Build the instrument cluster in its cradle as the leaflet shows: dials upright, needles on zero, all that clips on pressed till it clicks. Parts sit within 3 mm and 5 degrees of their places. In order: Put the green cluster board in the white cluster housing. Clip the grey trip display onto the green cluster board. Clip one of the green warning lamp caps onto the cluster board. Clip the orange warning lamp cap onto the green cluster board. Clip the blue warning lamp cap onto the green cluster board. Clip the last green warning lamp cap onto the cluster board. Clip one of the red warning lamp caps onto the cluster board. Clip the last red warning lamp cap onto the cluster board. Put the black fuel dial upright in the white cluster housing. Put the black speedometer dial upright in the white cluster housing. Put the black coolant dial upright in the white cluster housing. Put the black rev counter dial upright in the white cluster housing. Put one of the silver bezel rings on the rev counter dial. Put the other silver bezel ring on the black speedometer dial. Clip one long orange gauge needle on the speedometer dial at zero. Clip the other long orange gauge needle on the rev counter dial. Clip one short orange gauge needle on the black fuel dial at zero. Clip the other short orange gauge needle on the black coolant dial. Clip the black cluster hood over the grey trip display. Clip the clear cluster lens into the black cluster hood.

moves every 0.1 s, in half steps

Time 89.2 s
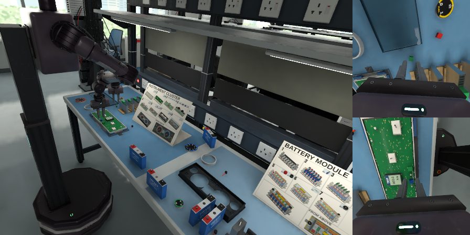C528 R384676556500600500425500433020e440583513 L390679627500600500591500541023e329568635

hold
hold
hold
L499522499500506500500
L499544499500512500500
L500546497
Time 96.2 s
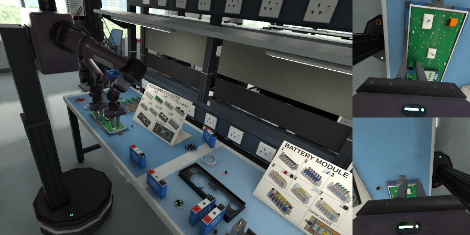C528 R418670519500600500425500433020e456562465 L378683562501600500575499567022e337586620

hold
L499494501
L500468506
L500442514500502500500e505474520
L505432537500510500500
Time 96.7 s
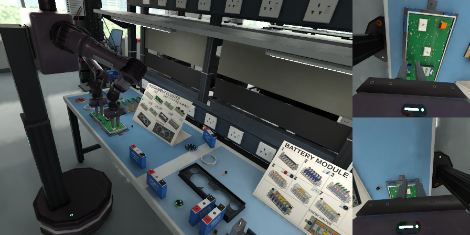C528 R418670519500600500425500433020e456562465 L379675565501600500576499565020e337584622

L512432564500514500500
L515444584501516501500
L519460594501518501500
L519478599500518500500
L520490603500516500500
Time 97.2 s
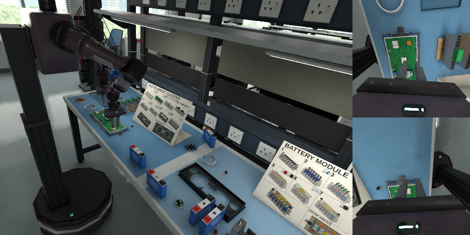C528 R418670519500600500425500433020e456562465 L384663590500600500585499552020e331571633

L522496602500516500500
L522496602500516500503
L522498605500516500500
L522500605500516500500e499474510
L522500602501516499500e507476507
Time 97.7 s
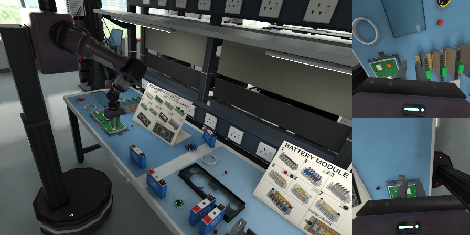C528 R418670519500600500425500433020e456562465 L391663619500600500592500538023e326563637

L523504601501516499500
L520514601500516500500
L520528595500516500500
L518542586501516499500
L516552577501516499500
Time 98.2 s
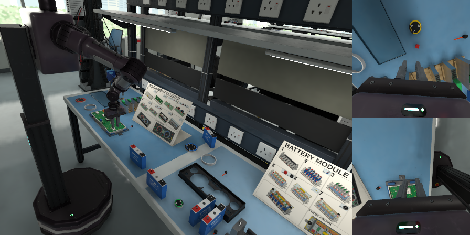C528 R418670519500600500425500433020e456562465 L397671645500600500597500524023e332563636

L511550559501514499500
L508540540501510499500
L503520520
L499506504
hold
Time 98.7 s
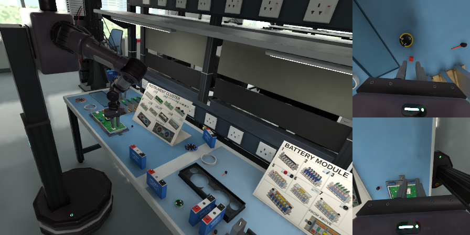C528 R418670519500600500425500433020e456562465 L398678653501600500598499518023e340567632

hold
hold
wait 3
L499498496
hold
hold
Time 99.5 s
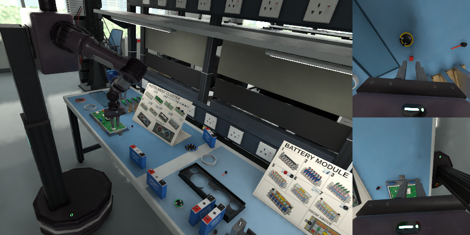C528 R418670519500600500425500433020e456562465 L398678653501600500598499518023e340567631

hold
L499522499501500501500
L499544499
L499546496
L497534497
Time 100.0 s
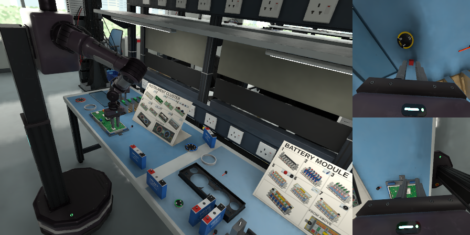C528 R418670519500600500425500433020e456562465 L398686652500600500598500518023e344571627

L499518499500500500500
hold
hold
L496498499500498500477
hold
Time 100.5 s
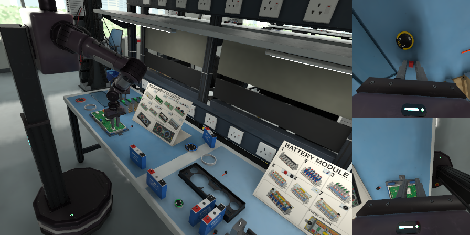C528 R418670519500600500425500433020e456562465 L399689652500600500598500519023e346573625

hold
hold
hold
hold
hold
hold
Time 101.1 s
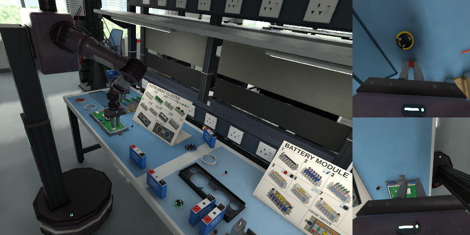C528 R418670519500600500425500433020e456562465 L399689652500600500598500519012e346573625

L496468490500498500500
L493436476500496500500
L490426453500492500500
L486432426500486500500e453466532
L484446409500484500500e464478521
